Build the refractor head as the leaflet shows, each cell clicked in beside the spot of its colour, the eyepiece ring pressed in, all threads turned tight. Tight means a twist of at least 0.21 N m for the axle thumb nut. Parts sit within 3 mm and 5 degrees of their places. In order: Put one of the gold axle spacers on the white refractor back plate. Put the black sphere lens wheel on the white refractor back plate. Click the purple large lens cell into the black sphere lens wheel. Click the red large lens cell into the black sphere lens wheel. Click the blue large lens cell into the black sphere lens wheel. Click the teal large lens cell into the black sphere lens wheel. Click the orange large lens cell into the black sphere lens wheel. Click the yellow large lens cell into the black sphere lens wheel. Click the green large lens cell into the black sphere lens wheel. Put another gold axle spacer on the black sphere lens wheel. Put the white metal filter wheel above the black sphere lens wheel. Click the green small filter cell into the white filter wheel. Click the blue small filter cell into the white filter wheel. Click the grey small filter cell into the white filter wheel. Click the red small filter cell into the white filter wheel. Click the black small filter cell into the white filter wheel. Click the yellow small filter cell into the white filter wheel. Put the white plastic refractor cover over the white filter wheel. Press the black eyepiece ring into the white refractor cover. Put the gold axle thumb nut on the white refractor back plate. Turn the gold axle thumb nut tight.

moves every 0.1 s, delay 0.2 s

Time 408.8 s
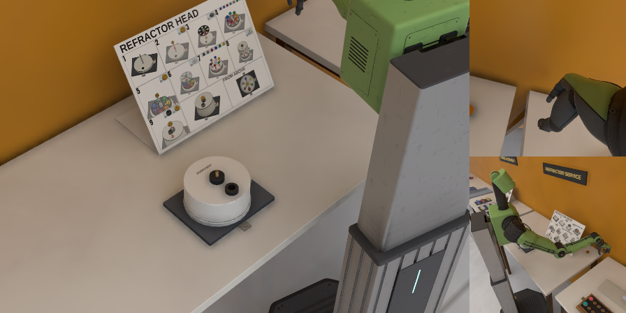C545 R545794708500600500464500593026t515519624i516575626m507544575r490540566e589750620

hold
hold
hold
hold
R493502494500498500500
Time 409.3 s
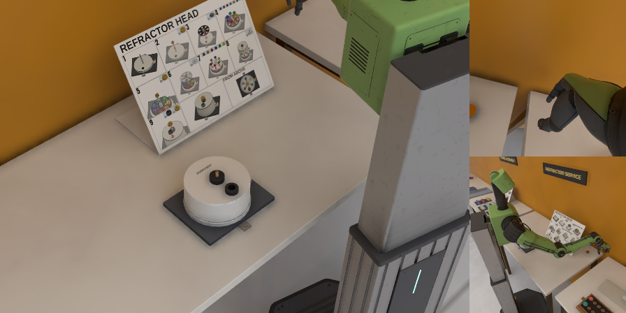C545 R544794707500600500464500593026t515519624i516575626m507544575r490540566e589750620

R485505488500495500500
R477508481500492500500
R471510476500490500500
R467512473500489500500
R465512472500488500500
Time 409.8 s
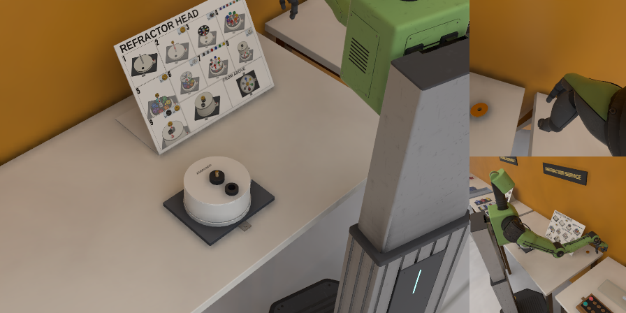C545 R539796703500600500458500591026t515519624i516575626m507544575r490540566e586752617

R465515471500487500500
R466516472500488500500
R473515478500491500500
R482514485500494500500
R491511492
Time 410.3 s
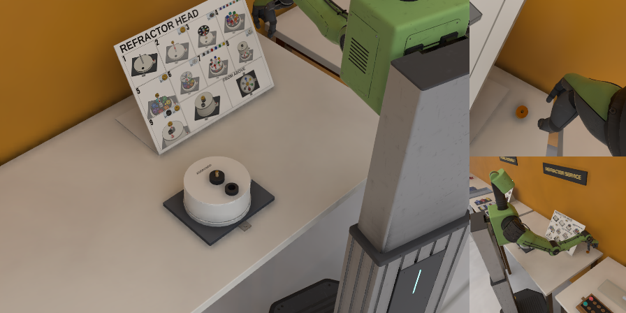C545 R521803688500600500439500579026t515519624i516575626m507544575r490540566e578755609

R497508497
hold
R499501499
hold
hold
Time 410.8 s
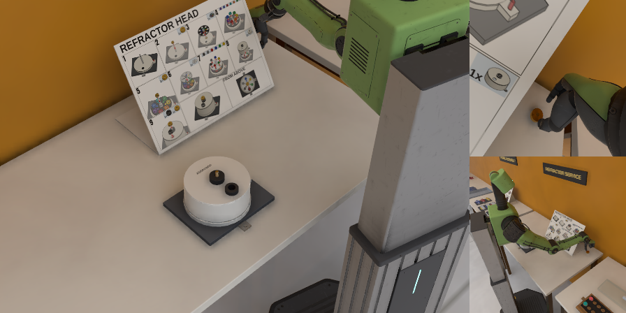C545 R516809684500600500434500575026t515519624i516575626m507544575r490540566e576755607

hold
R500510499
R500519498
R500521499
R499518500
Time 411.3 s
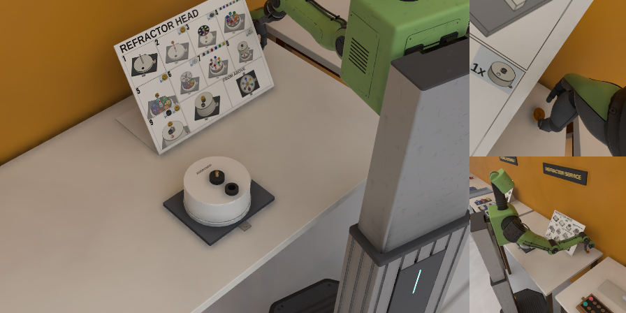C545 R516812683500600500434500575026t515519624i516575626m507544575r490540566e576755607

R500514500500501500500
R500509500
hold
R500501499i499500500
hold
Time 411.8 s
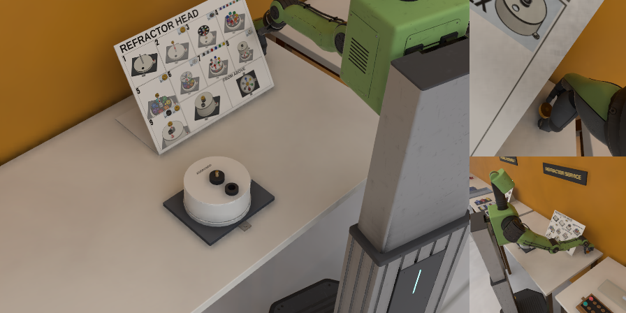C545 R515819683500600500435500576025t515519624i516574625m507544575r490540566e575754609

hold
Rt500504500i500496500
Ri500495500
Rt500504500
Rt500504500i500494500
Rt500504500i500494500
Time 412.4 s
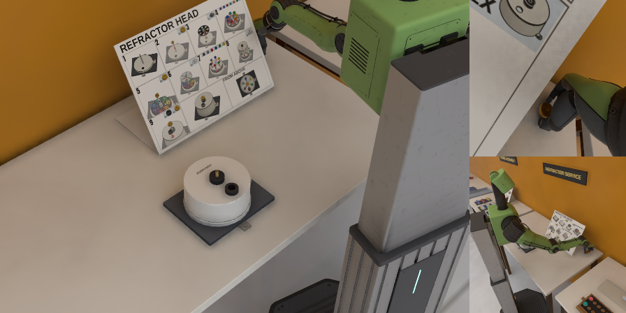C545 R515819683500600500435500576022t515521624i515573626m507544575r490540566e575754609

Ri501494500
Rt500501500i501493500
Rt500503500i501494499
Rt500510498i501488497m500500497r500501498
Rt501517496i502483495r500500497
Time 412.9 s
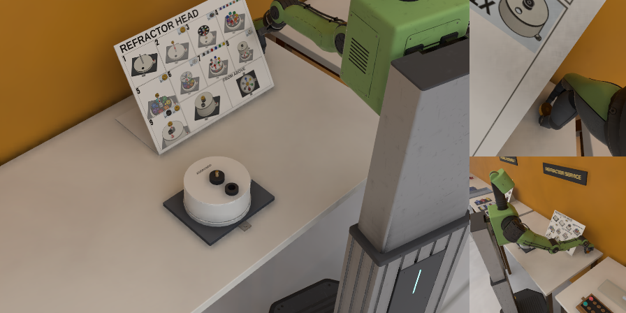C545 R515819683500600500435500576017t515524624i515569626m507544575r490540566e575754609

R500500499t502518495i503483495m500500497r500500497
R500492500t502519495i503482495m500500497r500500497
R500480500500499500500i503482494m500500497r500500497
R499467501m500500497r500500497
R500458499500499500500m500500497r500500497
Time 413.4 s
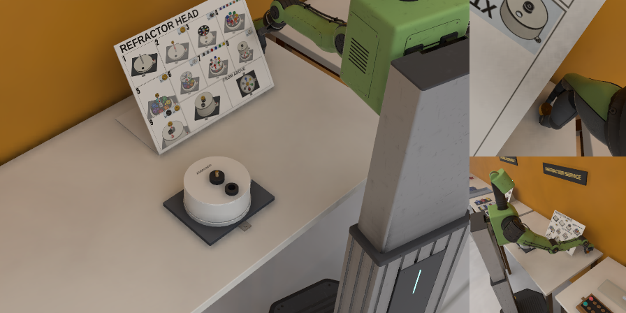C545 R516818683500600500435500576014t515526624i516567626m507544571r490540562e575755608

R504453498
R509453496m500500497r500501498
R521461491499502499500
R533472486499504499500m500500497r500501498
R542485482500507500500
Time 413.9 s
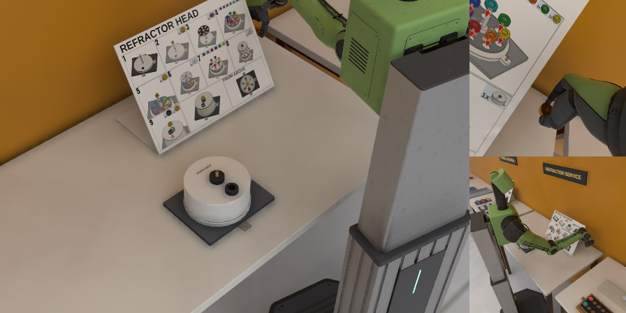C545 R517796682500600500434499575014t515526624i516566625m507544566r490541558e576757605

R546494480500508500500
R545499480499509500500t503518495i502483495m500501499r500502499
R541500483499509499500
R531501488500507499500
R521501492500505499500
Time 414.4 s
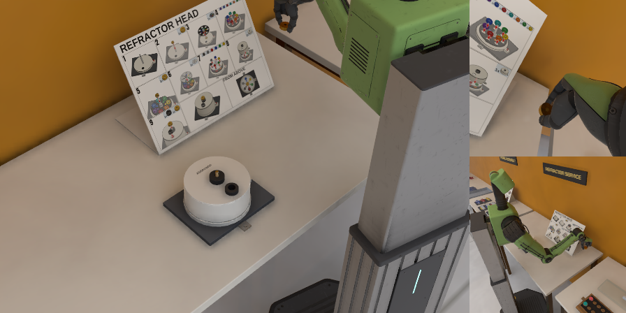C545 R539788672499600500444500583014t515526624i515566625m507544563r490542556e588768596

R510500496
hold
R500500501
hold
hold
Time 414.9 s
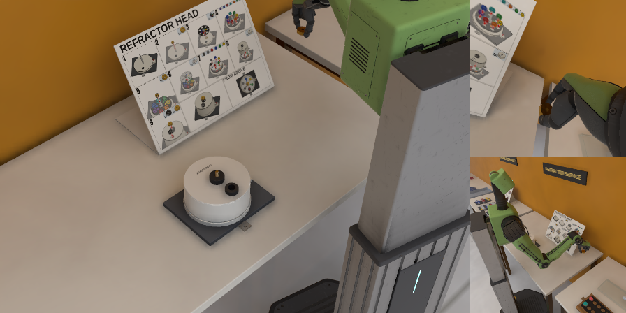C545 R548788668500600500450500587015t516526624i515566625m507545563r490543555e595772592

B498500505
B495500513
B491500524
B487500533
B484499543
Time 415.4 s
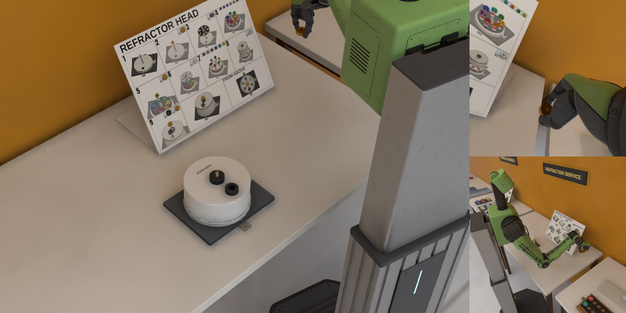C545 R547788667500600500449500586015t516526624i515566625m507545563r490543555e595772592

R499499499 B481499552
B478499558
R500500499500500500500 B475498565
B473498572
R500499499 B471498576
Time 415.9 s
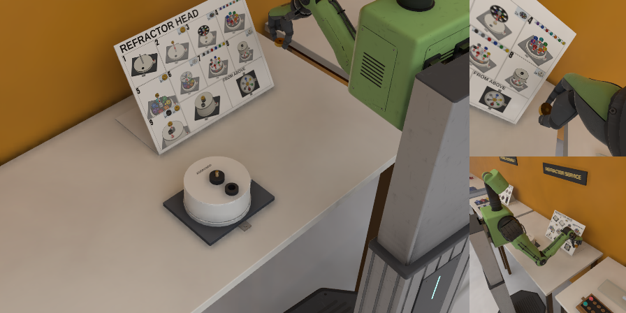C545 R530788652500600500436500577015t516526624i515566625m507545563r490543555e589772585

B470497580
B469497584
B468497584
Rt501519495 B467497584
B467497584
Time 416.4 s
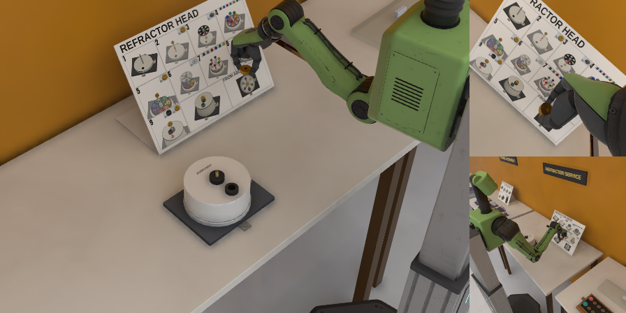C545 R506788619500600500417500556015t516526624i515566625m507545563r490543555e581772571

B468497581
B469497578
B471497574
B473497568
B475497561
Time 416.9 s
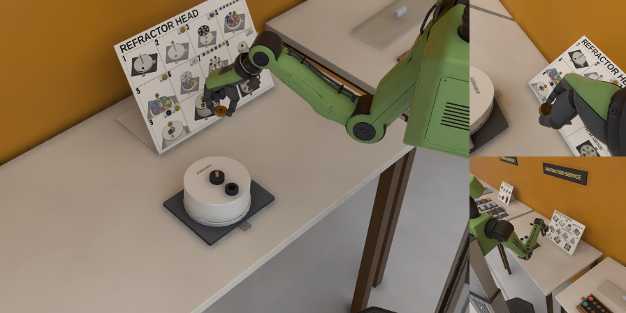C545 R492788576500600500404500528015t516526624i515566625m507545563r490543555e578772554

B477498554
B480498546
B483498540
R500500500 B487498532
R500500500 B491499523
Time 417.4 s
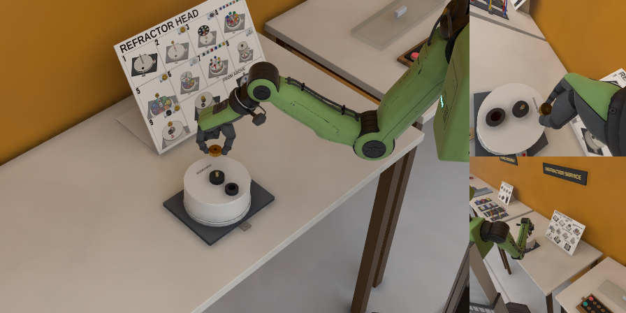C545 R490788543500600500400500506015t516526624i515566625m507545563r490543555e579772541

B494499514
R500500501
R500500501
hold
hold
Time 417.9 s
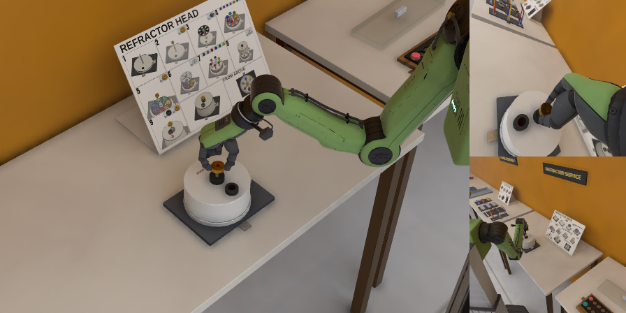C545 R492788532500600500400500498015t516526624i515566625m507545563r490543555e581772536

hold
hold
hold
hold
R500492501
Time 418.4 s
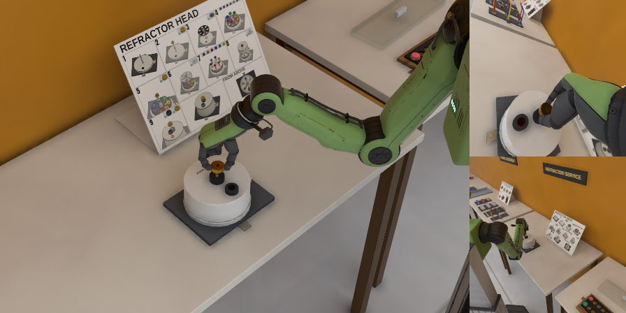C545 R491788532500600500400500498015t516526624i515566625m507545563r490543555e580772536

R499487502500501500500
R499494504500502500500
R499506506500503500500
R499510505
R499507502
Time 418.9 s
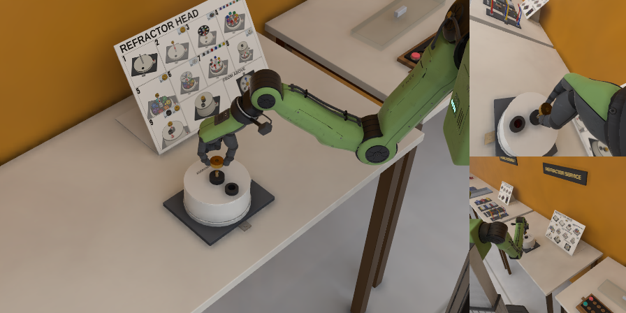C545 R491785533500600500400500500015t516526624i515566625m507545563r490543555e579771537

R500503500
hold
hold
R500500500
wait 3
R500501499
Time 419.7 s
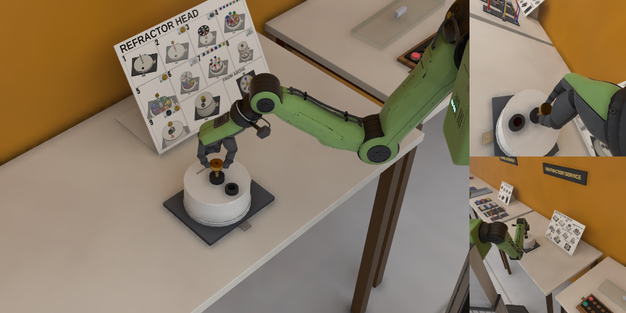C545 R491788534500600500400500501015t516526624i515566625m507545563r490543555e580772538

R500503499
R500504499500500501500
R500504499
R501504499
R501505500
R500505500
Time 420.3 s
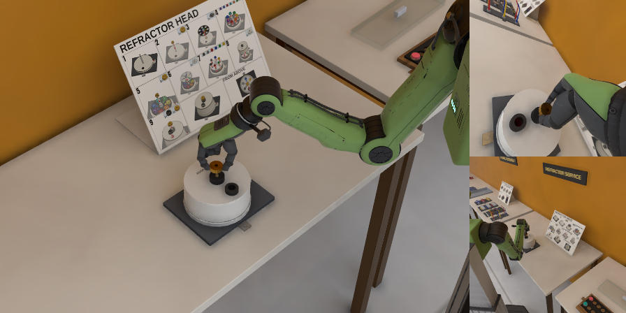C545 R491790534499600500400499501015t516526624i515566625m507545563r490543555e581772538

R500505500
R500506500500500501500
R499505500
R499503500
hold
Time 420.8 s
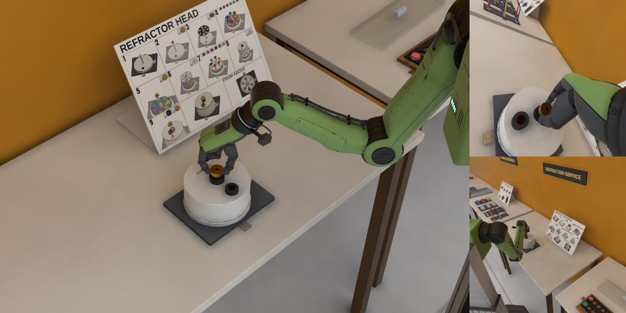C545 R491793534499600500400499501015t516526624i515566625m507545563r490543555e583773538

hold
R499500500
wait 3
R499501500t500511497i501490497
Rt500502500i500498500
Rt500499500i500501500
Rt500498500i500503500
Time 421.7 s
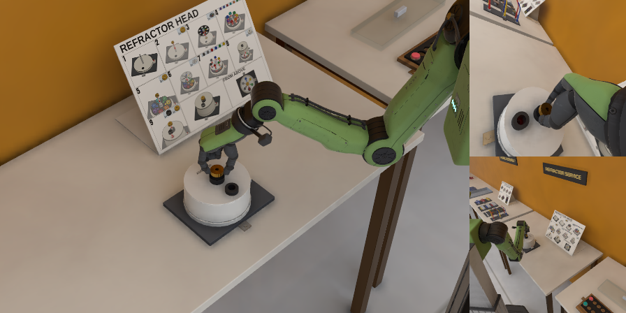C545 R491793534498600500400498501017t516524625i515567626m507545563r490543555e583773538

Rt500497500i500504500
Rt500495500i500507500m500499502r500499502
Rt500487500i500513500m500499505r500499505
R500500500t500483500i500518500m500498507r500499505
Rm499499507r500499505
Rm499500506r500499505
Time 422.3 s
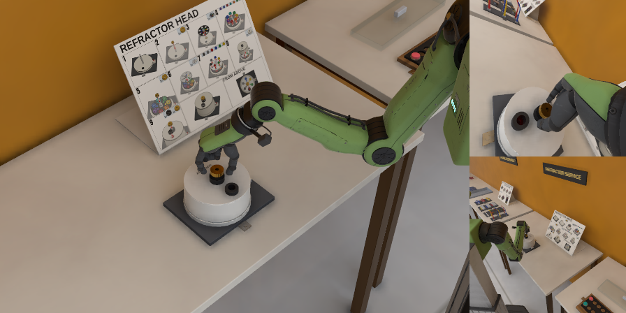C545 R491793534498600500400498501032t515514625i515578626m507544566r490542559e583773538

Rr500499504
Rr500499503
Rm500500501
R500500500500500499500
R503500500
R509498500500500499500
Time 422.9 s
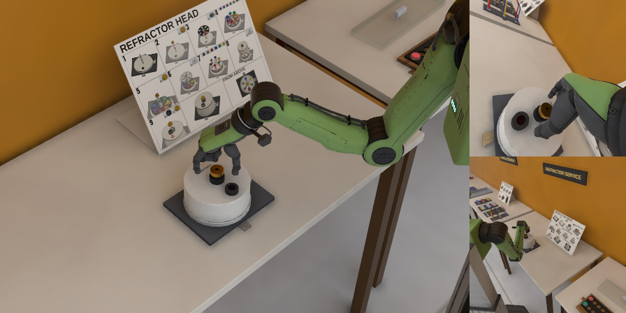C545 R491793534498600500400498501047t516504625i515589626m506543574r490541565e583773538

R511498500
R507498500
hold
hold
hold
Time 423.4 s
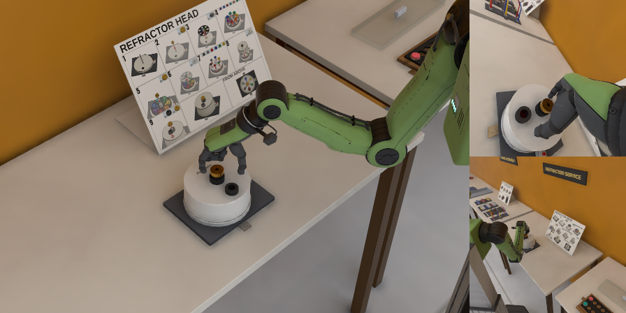C545 R494792534500600500400500501047t516504625i515589626m506543574r490541566e585774538

hold
R507500502500501500500
R514501505500502500500
R518501508500503500500
R518501509500504500500
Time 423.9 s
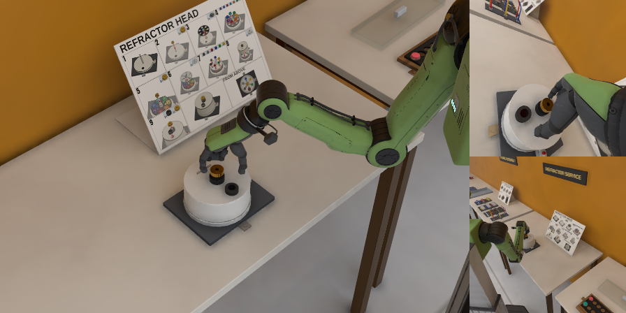C545 R495792534500600500400500502047t516504625i515589626m506543574r490541566e586774538

R517501504i500493501
R516500497500499499500i501491501
R513500491500496499500i502489501
R508500486500495500500i504489501
R501501482500494500500i505493501
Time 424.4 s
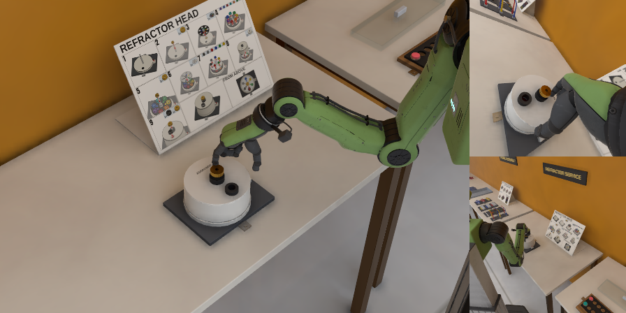C545 R503793537500600500400500506050t515504625i512595624m506543574r490541566e593777540

R495501482500494500500
R489500486500495500500i503504501
R486501492i502507500
R484501499i500509500
R485500504500501500500i500511499
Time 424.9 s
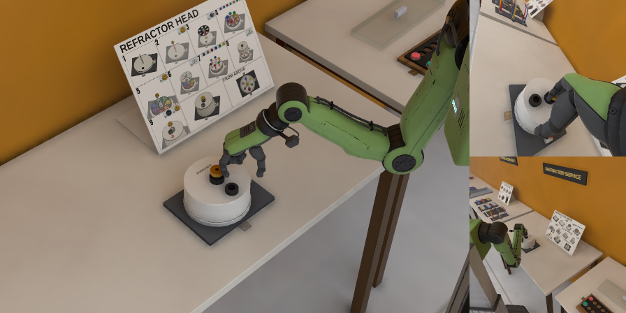C545 R504793531500600500400500497043t516504625i517580626m506543574r490541566e593777536

R487500509500503500500i499512499
R491500514500505500500i498512499
R498500516500506500500i496507499
R504500514500505500500
R509499509500504500500i497498500
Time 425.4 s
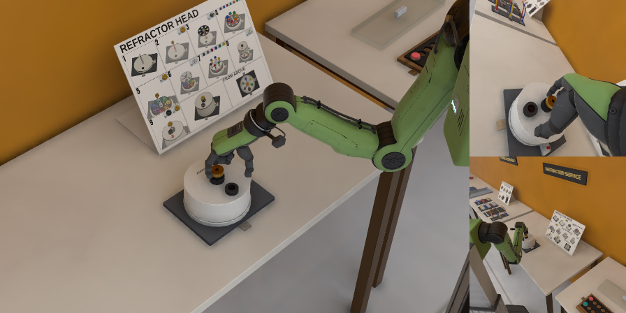C545 R498793532500600500400500500049t515504625i519593625m506543574r490541566e588775537

R513500505i497496500
R514500501i497494501
R514500497500498500500i499491501
R512500492500496500500i501489502
R508500487500495500500i503489502
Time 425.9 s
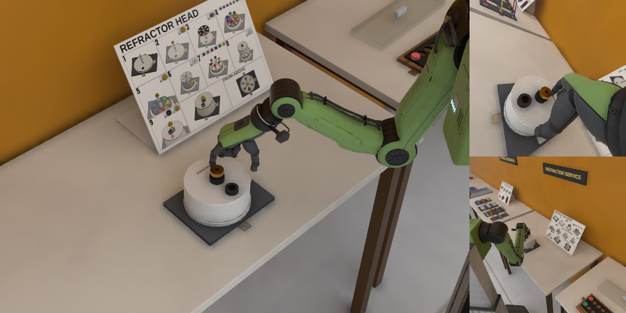C545 R502793537500600500400500506052t515504625i512598624m506543574r490541566e592777541

R501501482500494500500i504491501
R494502480500493499500
R488501484500495499500i503502500
R485501491i502507500
R484501499i501510500
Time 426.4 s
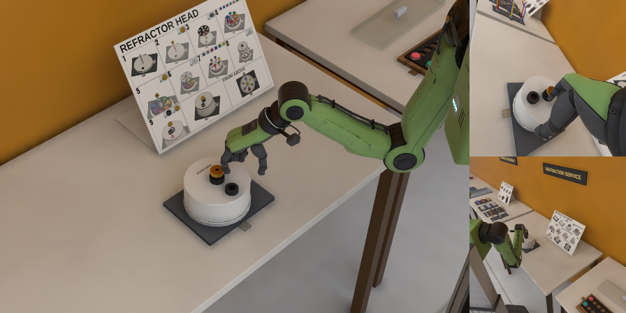C545 R505793532500600500400500499043t516504625i514580625m506543574r490541566e594777537

R485501504500501500500i500513500
R487501509500503500500i499515500
R491500514500505500500i497514499
R498500517500505500500i495508499
R504500515500505501500i497502499
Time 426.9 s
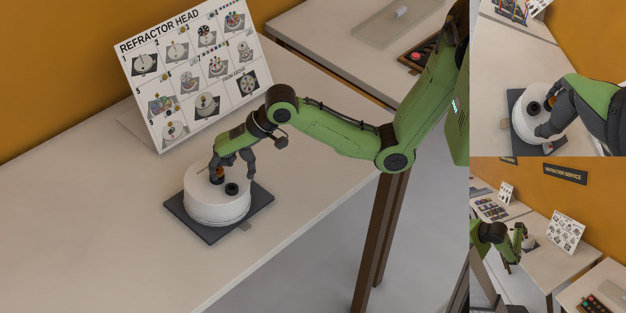C545 R499793531500600500400500498047t515504625i519588626m506543574r490541566e589775536

R509499510500504501500i497499500
R512499505500502500500i499496500
R513500500i500494501
R513501497500499500500i502492501
R511501492500496500500i503490502
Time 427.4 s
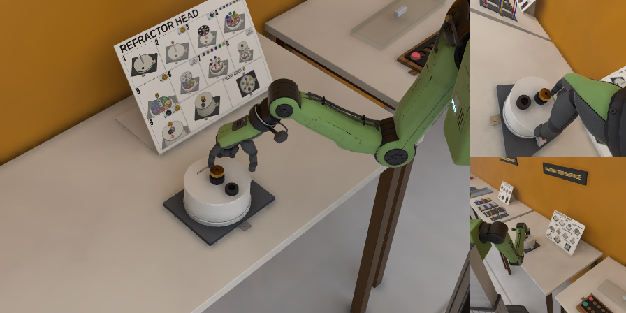C545 R501793537500600500400500506051t515504625i513597624m506543574r490541566e591776540

R508500486500495499500i504489502
R502501482500494499500i505491501
R495502479500493499500i505495501
R488501484500494500500i504502500
R485501491i502506500
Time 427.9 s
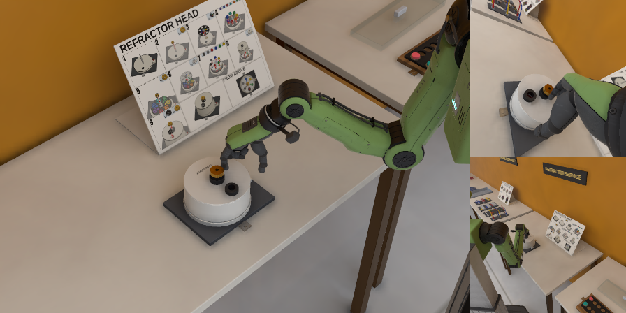C545 R506793535500600500400500501044t515504625i514583626m506543574r490541566e595777538

R485501499500499500500i500509500
R485500505500501500500i500511500
R488500509500503500500i498512499
R491500513500505500500i496512499
R495500512i495506499
